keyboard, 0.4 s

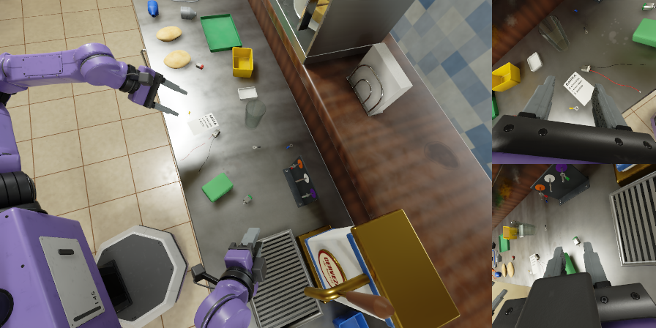R 97 594 25, 37 68 64, 28 57 -77, 30. L -127 601 408, 75 66 5, -36 46 -81, 56. Base. Camera 773, 12 93 35, 99 -12 0

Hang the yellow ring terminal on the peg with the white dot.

R> a16 f1 s57 L> d6 f35 w27 i13 e20 j16 x9
